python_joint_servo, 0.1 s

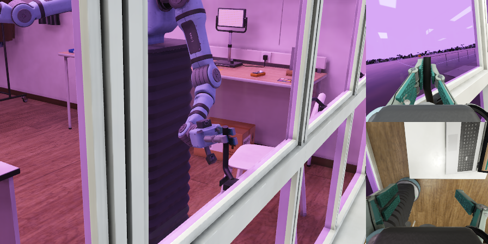R joints 68 21 46 9 -115 -16, 520 -388 1127, 0 0 -100, 0 -100 0, 120. L joints -2 22 59 -106 -63 128, 365 561 1007, 53 80 28, 85 -51 -15, 15. Torso joints 489. Camera 1294 1006 1371, -81 -51 -30, -54 84 2
right.servo_j([1.186, 0.375, 0.803, 0.152, -2.009, -0.285])
right.gripper.move(0.120)
left.servo_j([-0.037, 0.385, 1.037, -1.845, -1.093, 2.241])
left.gripper.move(0.015)
torso.move(0.489)

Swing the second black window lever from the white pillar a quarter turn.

right.servo_j([1.189, 0.371, 0.799, 0.148, -2.008, -0.283])
left.servo_j([-0.009, 0.369, 0.969, -1.871, -1.131, 2.338])
left.gripper.move(0.009)
